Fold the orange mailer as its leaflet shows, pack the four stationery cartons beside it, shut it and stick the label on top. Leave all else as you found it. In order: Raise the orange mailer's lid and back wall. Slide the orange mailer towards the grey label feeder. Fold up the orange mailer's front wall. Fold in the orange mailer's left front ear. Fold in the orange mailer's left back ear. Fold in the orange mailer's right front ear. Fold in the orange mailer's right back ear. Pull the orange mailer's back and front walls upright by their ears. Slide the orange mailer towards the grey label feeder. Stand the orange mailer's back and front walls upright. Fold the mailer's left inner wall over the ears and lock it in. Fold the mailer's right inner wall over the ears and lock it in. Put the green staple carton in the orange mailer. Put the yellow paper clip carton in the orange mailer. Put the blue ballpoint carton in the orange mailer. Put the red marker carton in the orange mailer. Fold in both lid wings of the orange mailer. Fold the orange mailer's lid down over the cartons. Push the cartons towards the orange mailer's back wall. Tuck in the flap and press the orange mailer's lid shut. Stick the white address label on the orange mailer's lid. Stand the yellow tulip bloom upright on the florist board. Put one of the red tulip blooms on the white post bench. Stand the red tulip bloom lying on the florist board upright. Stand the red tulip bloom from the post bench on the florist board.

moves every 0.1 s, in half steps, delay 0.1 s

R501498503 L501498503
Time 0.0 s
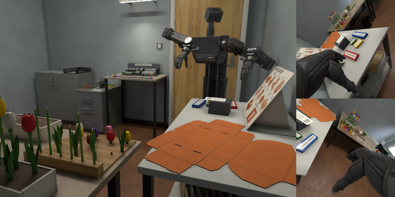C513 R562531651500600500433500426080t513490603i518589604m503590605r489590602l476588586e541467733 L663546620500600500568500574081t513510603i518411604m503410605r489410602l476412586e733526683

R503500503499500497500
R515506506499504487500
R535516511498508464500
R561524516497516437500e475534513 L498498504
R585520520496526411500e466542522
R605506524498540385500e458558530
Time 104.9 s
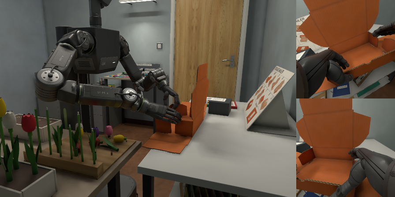C513 R520571477548569554582485445080t513475595i518603595m503604597r490603594l476599577e411529442 L527569516488591460407504537028t513483604i518443606m504442605r490442602l476441592e487557609

Rr509493502 L522444554471480520500t500517500i500481499m499481500r500485501l500483498e496498544
L541460586488470532500i500485500r500486500l501487497e530476561
L554470607504464541500l501493497e560450577
Rt497501501m491505497 L558476617511462544500t500502500e575426592
Rr508493503 L550482625518462547500e591388612
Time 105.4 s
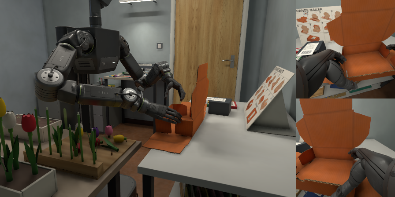C513 R520571477548569554582485445080t512475595i518603595m503604596r490603593l476599577e411529442 L534559531480582446402489518070t513502604i518419605m503420605r490420602l477420590e490554620

L540492631524462550500r500499500e590358623
Rm491504497r508493503 L534498631527462549500e571354612
Rt497501500r508493503 L527502621526466544500e546370588
L522504599521472538500e526402560
L514508576516480529500e513430541
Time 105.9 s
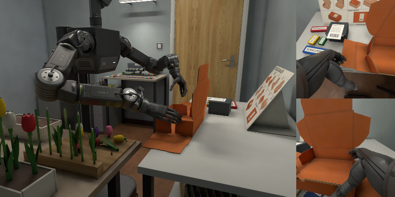C513 R520571477548569554583485445080t513475595i518603595m503605596r490604593l476599577e411529442 L541558557466581452411455488070t513502605i518419605m503420605r490419602l477420590e506528644

L508514547512488518500e506460522
Rm491503497 L500526524e501480512
L498546510e502488505
L496560505e503490503
Rm492503498 L497546503e504490502
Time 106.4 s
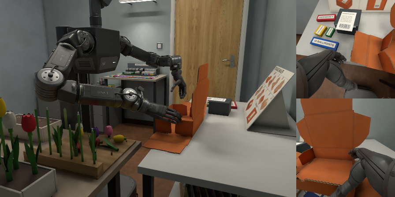C513 R520571477548569554583485445080t513475595i518603595m503604596r490604593l476599577e411529442 L542563566460580454418447479070t513502605i518419605m503420605r490419602l477420590e507518650

L499524502e502496501
Rr508494503 L500506500
Rt496500500m492502498
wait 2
Rr507494502
Rt497501500
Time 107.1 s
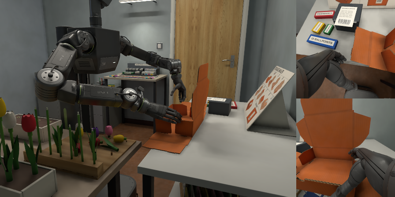C513 R520571477548569554582485445080t512475595i518603595m503604596r490604594l476599577e411529442 L542569566460580455418447479070t513502605i518419605m503420605r490419602l477420590e508517650

L500500500
Rm492502498
hold
Rr507495502
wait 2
L500506491
L500514485500502500500
L502518481
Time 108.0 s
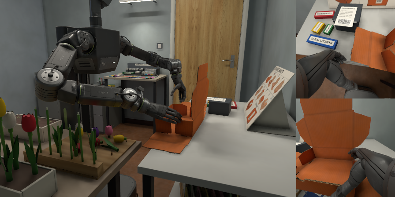C513 R520571477548569554582485445080t513475595i518603595m503604596r490603594l476599577e411529442 L542569565460580455418447479070t513502605i518419605m503420605r490419602l477420590e508517650

Rr507496502 L503518479500502500500
L498510475e512502479
Rm493502498 L491500470e516492479
Rt497500500 L489490471501502498500e517486481
L487480470501504498500e519482482
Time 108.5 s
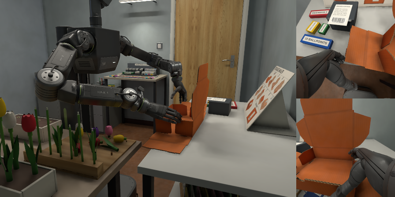C513 R521571477548569554582485445080t512475595i518603595m503604596r490604594l476599577e411529442 L542572560460580455418447480070t513502605i518419605m503420605r490419602l477420590e510519645

L486466472502508495500e522472486
Rr506496501 L484456471504512491500e524462484
L482450470505518485500i501502500e525456483
Rm493501499 L481448468505524478500i501502500e524454480
L477446464508536466500e528440477
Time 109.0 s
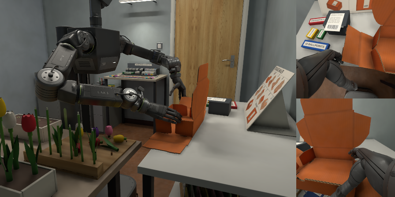C513 R521571477548569554583485445080t513475595i518603595m503604596r490604593l476599577e411529442 L539565554462583459414452484070t513502605i517419605m503420605r490419602l477420590e515512642

Rm493500499 L474448460510548457500e527440475
Rr506495502 L475458458510558452500e522454470
L476468455507566449500e515474476
L478478451506576446500e511486481
Rr506496502 L480486447505588443500e506498485
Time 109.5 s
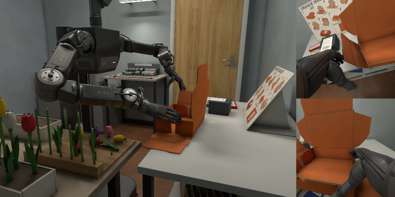C513 R521571477548569554582485445080t513475595i518603595m503604596r490604593l476599577e411529442 L535556547476594475403478511069t513502605i518420605m503420605r490419602l477419590e520502636

Rm494501500 L485494445507596449500e505500483
L489498445510600458500e508490477
L499506443515602467500e514474469
L505516443516604474500i501499500e518464455
Rt497501500 L513524447513602480500e518458449
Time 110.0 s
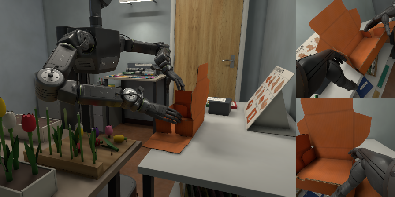C513 R521571477548569554582485445080t513475595i518603595m503604597r490604594l476599577e411529442 L533554534502599490437509577069t513502605i518421605m503420605r490419602l477419590e522499631

L517528453505596485500i501497500e517456442
Rt497501501m494500499r505497502 L521532461490586487500e510484457
Rt497502501 L524534469479576488500i501495500e502542477
L527540475467570490500e484616502
Rt497502501r505497501 L529548480458568492500e463674499
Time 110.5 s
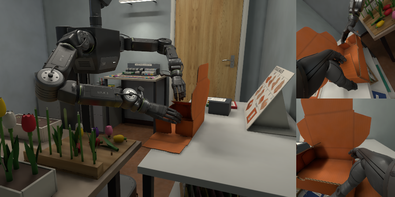C513 R521571477548569554582485445080t513475595i518603595m503604597r490604594l476599577e411529442 L537561524508599487504513599069t513502605i518420606m503420605r490419602l477419590e525495622

L527552488453562497500e450676485
L517540496463542499500
Rr505497501
Li499501500
Li499502500m501500500
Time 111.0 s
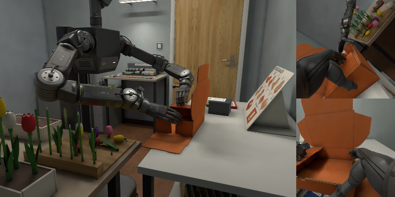C513 R521571477548569554582485445080t513476595i518603595m503604597r490604594l476599577e411529442 L541569520501591459541537583071t513502605i519416605m503420605r490419602l477419589e518523619

Rm495500499 Li499503500
L499506502503500499500t500497500i499504500m501504500r500503500l500503501
L501528494510502491500t500491500i500509500m500510500r500509500l500509502
L501544487521502483500t500488500i500513500m500512500r500512500l500512502
Rt496501500 L500540485529500480500t500489500i500513500m500512500r500512500l499511500
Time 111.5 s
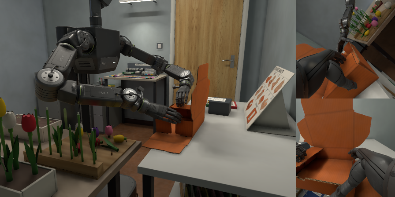C513 R521571477548569554582485445080t513476595i518603595m503604596r490604594l476599577e411529442 L541570520502592461542535584065t513499605i518420605m504423605r490423602l477425592e518524619

Rt497501500 L500524491532496481500t500493500i500503500m500501500r500502500l499499499
Rr504497501 L497514497534492482500t501493500m500497500r500499500
L498510499533492484500
Rt498500500 L500510500525494489500t502491500i499504501m500503500r500503500l500503500e515462476
Rt499500500 L500514504516496494500r500504500
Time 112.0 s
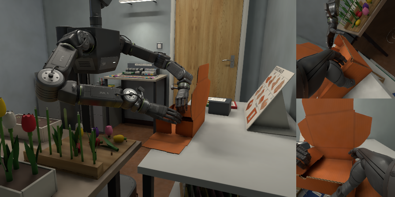C513 R521571477548569554582485445080t512476595i518603595m503604596r490604593l476599577e411529442 L542576519514597481543511589053t512493604i518428605m504428605r490430602l476429592e521516612

Rm496500500 L501516507511498496500t502491500i499505500m500505500r500504500
L501514507508498497500t502490500i500505500m500504500r500503500l500503500
L502512505508498497500t501490499i500506500m500504500r500503500l500503500
L502512505506498496500t501489498i500507499m500504499r500504500l500504500
Rt499500500r504498501 L501512507t501488498i500508499m500505499r500504500l500504500
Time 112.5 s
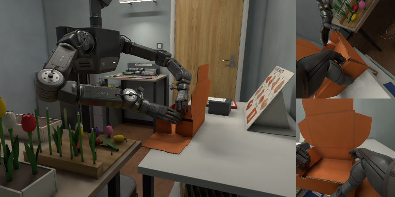C513 R521571477549568554582485445080t512476595i518603595m503604596r490604593l476599577e411529442 L543579520520598493541498591040t513486605i518433605m504434605r490435602l477434592e523513610

L501512507t502487498i500508499m500505500r500504500l500504500
L500514504t502487498i499508499m500505500r500503500
Rm497500500 L499514502t502486497i499508499m500505500r500503500l500503500
Rt499500500 Lt502485497i499508499m500505500r500504500l500503500
L498508499t503484496i500507498m500504499l500503500
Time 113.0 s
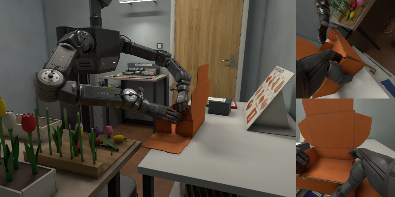C513 R521571477549568554582485445080t512475595i518603595m503604596r490604593l476599577e411529442 L543581521521598494541496591026t512479603i517441605m504441605r490441602l477439592e523513610

R499502502m497500500 Lt503489498i500504499r500503500l500503500
Lt503493499i500502500m500501500
Lt503496500i500500501m500499501
Lt503492499i500502500m500500501r500502499
Rm498500500 Lt504478493i500509497m500504498r500503499
Rt500499500 Lt504476492i500510497m500505498
L497506501499500502500t504474491i500511497m500507498l500502500
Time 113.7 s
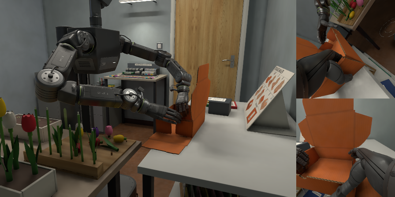C513 R521571477549568554582485445080t512475595i518603595m503604597r490604593l476599577e411529442 L543581521521598494541496591023t513478604i518443604m504443604r490445602l477443592e523514610

L499504502t504473490i499511497
Rt500501500 L498504504t504473490i499512497r500503499
L498504504499500502500t504472489
Rm497499500r503498501 L499504502497500501500i500513497m500507498
Rr502498501 L497504501497500503500t505473488i500512496r500503499
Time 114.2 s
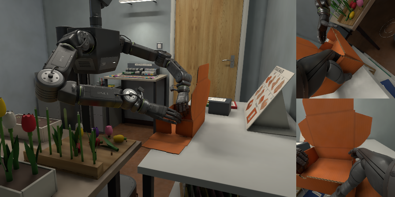C513 R521571477549568554582485445080t513475595i518603595m503604597r490604593l476599577e411529442 L544581522521598494541497591017t512475603i517445604m503445604r489446602l477445592e522514610

L497504501494502504500t505473488i500512496m500506498
L498502504489502504500t505471487i499514495m500508497r500503499l500503500
L498502504483504508500i499514495m500508497r501503499
Rm498499500 L499500506478504510500t504475488i499515495m501509497r501504499l500503500
Rt501501501 L500498509475504511500i500516494m501510497r501504499l500503500
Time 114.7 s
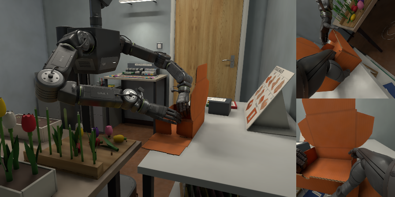C513 R521571477549568554582485445080t512475595i518603595m503604596r491604593l476599577e410529442 L544582522517598487543505590004t513465601i517449604m503448603r490448601l477447592e521516613

Rr501498501 L502498510475504511500t504477488i500518493m501511496r500505499l501503499
L502498510478504510500t505475487i500519492m500512495l501504499
L502500510482504507500t505473485m500512494r500505498
Rm499500500r499500500 L503500508487502505500t505472484i500519491r500505498
Rm501500500 L501500507490502502500t505471483i503520490
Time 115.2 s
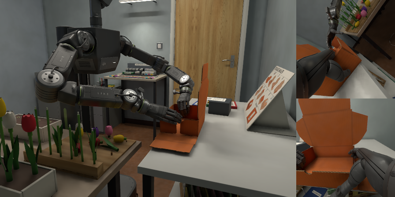C513 R521572477549568554582485445080t513476595i518603595m502603596r491603594l476599577e410530442 L544582523510596472545521587003t513466602i513450604m503450604r490450601l477449592e518524617

Rt500499499
Rr498500500 L498500504495500502500
Rm500501500
Rr498500500
hold
hold
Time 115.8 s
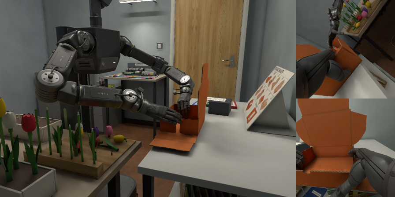C513 R521571477549568554582484445080t513475594i518603595m503603596r490604593l476599577e410530442 L545582524508595470544524586003t514466602i519450604m503451604r489451601l477450592e517525617

R491500505 L497500501501500492500t503474486i498517492m501510495r501503500l499502500
R486500507 L496500500505498485500t501481491i498513494m501508496r500502500l499501500
R481500509 L496500500507496479500t500488496i499510496m501506497
R481498509 L496502500507494479500t500492498i500508497m501505497l500502500e510474507
R480498511 L496504500505494483500t500495499i500507498
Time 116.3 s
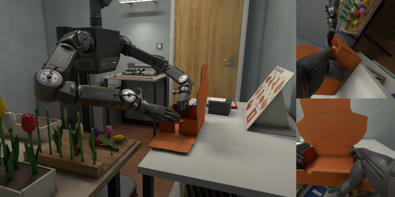C513 R519572477549568554582484445080t513475594i518603595m503604596r489604593l476599577e409530442 L545582524516595473545517588004t513466602i517450604m503450604r489450602l476449592e518523618

R481498509 L497504503504496486500t500496499i500505498
R486500507 L497508503t500496499m501505498r501502500
Rr501500500 L498514504t500497500i500505499m501504498l501502499
L499520502501500498500t500498500i500504499
L498526504m500504498
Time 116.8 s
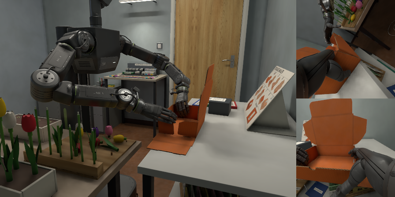C513 R516571479549568554582485445080t513475594i518603595m503604596r489605593l476599576e406529443 L544582524525594476544511589005t513468603i518450604m504450604r490450602l476450592e520519619

Rr500499501 L498532504i500503499
L500536504t501495498i500502499m499501500
L500536504
Lt501495498
Lt501496499i500502500l501501500
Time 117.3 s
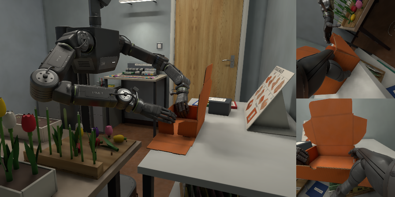C513 R515571479549568554582484445080t513475594i518603595m503604596r490604593l476599576e406529443 L544583523524594476544511589006t512469603i518450604m503450604r490451602l476450592e519520618

hold
L500532504502500496500
L500526504504498495500
L500516504510498493500
L501504503514496493500r500501500
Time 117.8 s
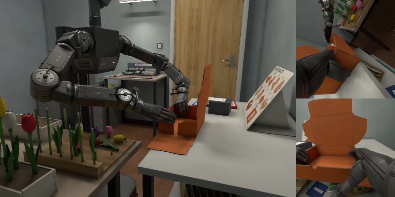C513 R515571479549568554582484445080t513475594i518603595m503604596r490604594l476599576e406530443 L544583523524595478543510590006t512469603i518450605m503450605r490450602l476450592e519520618

L501502503t501495499
Lt501496499
Li500503499
Lm501502500
Lr500502499
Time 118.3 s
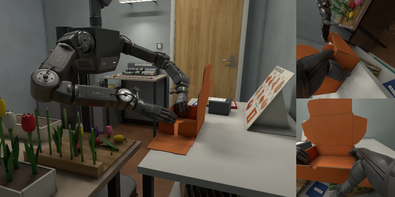C513 R516571479549568554582485445080t513475594i518603595m503604596r490604594l476599576e406529443 L544583524526595483542504591006t512468603i518450605m503450605r490450602l476450592e521517617

R499498502t500502501i500498502m500497502r500497502l500497503 Lt501492498i499505499m500503499
R499492502t500507505i500492506m500491506r500491506l500492507 Lt502482492i499511496m500506497r500503499l501502499
R499484502t500511507i500488508m500488508r500488508l500489509 L499502502t504471484i499517493m500509496r500505498
R499472502498500504500i500486507m500488506r499498501l501490507 Lt505471483
R501464503495500511500t500507504i500485505m500487504r499504497l501492505 L499500502t505471483m501509496
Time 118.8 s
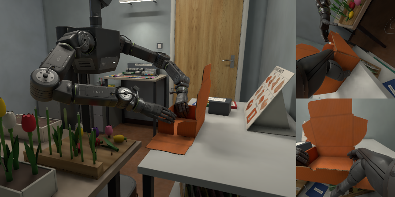C513 R516570479549568554582485445080t513481599i518597600m503596602r490597599l476593582e406529442 L544583524527595483542504591004t512467603i517451605m503451604r490451602l476451592e521517617

R504452500486500527500t500504502i500488502m500488501 Li499516493m501509496
R503446493480500541500t500508503m500494501l500495503 L497500503l500501500
R487446464481500548500t500506502i500498500m500496500l500496502 L494500504500500500500
R469454432488502547500t500508501l499500500 L494500504
R460464412495506541500t500502501l500499501 L491500505500502500500
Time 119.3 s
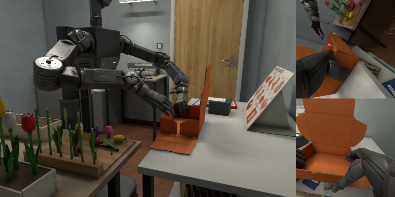C513 R515560474530584546584500445076t513492604i518581605m503582605r489601596l477582589e413518437 L544583524527595484542504591003t512467603i514451604m503451605r489451602l476451592e521517617

R460472412499508537500t500504500 L487500505t504471483i502517492l501502500
R463482425503510532500t500504501i500498501m500499500 L486500507
R468492440505510528500t500510502i500495501m500497500r500499501 L489500506498502499500
R467500451507512525500t499500500i500499500m500499500r500495503 L491500505
R468506458507512523500t500504500i500498500m500499500r500489506 L494500504i503518492r501503499l501502500
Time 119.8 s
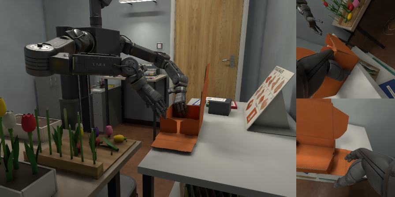C513 R506556457511588546577521440065t513501606i518578606m503579605r489600596l477580590e410506433 L542583525526595484543503590003t512467603i514451604m503451604r489452601l476453592e521516618

R467512466506514520500t500509500i500496500m500498500r500485505
R471516476505514518500t500498499i500502500m500502500r500486503
R479514488503510512500 Lt503471483i500517492l500501499
Rr500496500
hold
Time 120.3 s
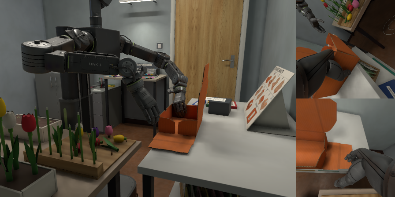C513 R500559451503587549568534435067t513500605i518579606m503580605r489582602l477580590e408504433 L542583525527595484544503590003t513467603i517451605m504451604r490452602l477453592e521516618

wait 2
L497500501500502500500
L497500503500506500500
L497500503500508500500
L497500503498508499500
L497498503498508499500
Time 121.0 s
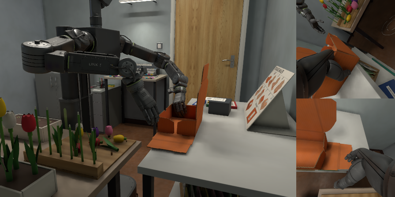C513 R500559451503587549568534435069t513498604i518580606m503581605r489582602l477580590e408504433 L542583525526595484545503589003t513467603i517451605m504451604r490452602l477453591e521517618

L497498503498508499500
hold
hold
hold
hold
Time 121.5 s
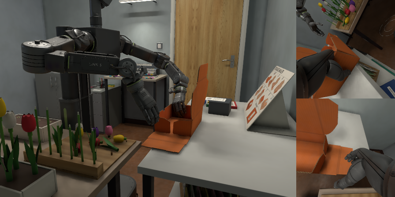C513 R500559451503587549568534435069t513498604i518580606m503581605r489582602l477580590e408504433 L541583525526595482550503587003t513467603i517451605m504451604r490452602l477453591e520517618

hold
hold
L498498504
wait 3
R493504497501504503500 L497498501t501477488i500513495m500506497r500502500
R486512492505508504500 L496498498499500502500t500492497i500504499m500502499r500501500l500501500e503494493
R481518489507512505500 L497498497502498505500t500501500i500499500m500499500r500499500l500499500e506490487
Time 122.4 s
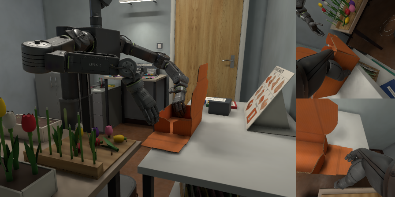C513 R500559451503587549568534435069t513498604i518580606m503581605r489582602l477580590e407504433 L541583525526595482550503586003t513467603i517451605m504451604r490452602l477453591e520517618

R481518489507512505500 L502498496508496508500t500501500i500499500m500499500l500498500e505494478
R481518489504512506500 L506498496512492512500t500501500i500498500m500498500r500498500l500498500
R481518487504512506500 L509498495517490516500t500501500i500498500m500497500r500497500l500497500
R481518487506512507500 L511500496518490519500t500507500i500494500m500494500r500493500l500494500
R481518487506512507500 L512500497518490519500t500515500i500488500m500489500r500491500l500486500
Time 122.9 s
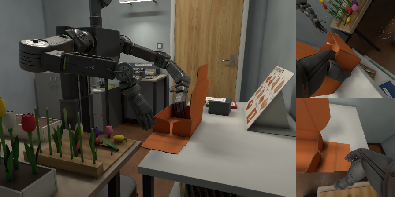C513 R496563448504585552559540430069t513498604i518580606m503581605r489582602l477580590e405502433 L542583524519598489547501588009t513470603i517448605m503449605r490450602l477451592e522516614

R481518489506512507500 L512498499517490516500t500518501i500484501m500485501r500486500l499485501
R481518489504512506500 L510498498517490516500t500516501i500486501m500486501r500488500l499483500
R481518489505512504500 L510500498514490513500i501492500m500491500r500489500l500489500
R481518489507512505500 L506502496512492512500r500493500
R481520489506512507500 L502502496
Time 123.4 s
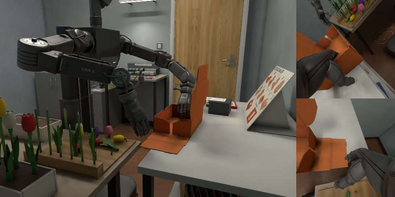C513 R492568445505583556551546427069t513498604i518580606m503581605r489582602l477580590e404502433 L544583524506600503540495591047t513490605i517430606m503431606r490433602l476429592e522515606

R481518489506512507500 L500504496
R481518487504510506500 L497508497
R483518488504510506500 L497510497i499498500
R488512493503508503500
R495506498 Li499496500m500498501
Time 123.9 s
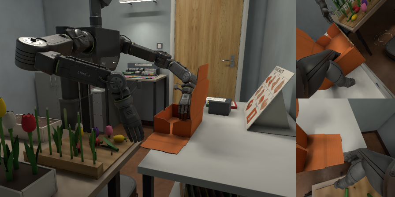C513 R488572442506581559542551425069t513498604i518580606m503581605r489582602l477580590e403501433 L544583522503600506538493592048t513492605i518432605m503431605r490429602l476427592e522515602

Li499494501
Lm500497501
Li499493500
Lm500497501
L498510504503500499500i500495500
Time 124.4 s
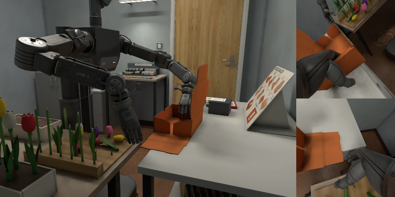C513 R487573441507580559540552425069t513498604i518580606m503581605r489582602l477580590e403501433 L544583522503600506539494592050t513492605i517430605m503430605r490429602l476427592e522515602

hold
R501498503
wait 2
R499512497
R496526494500502500500
R493544495 Li501497500
R493552501
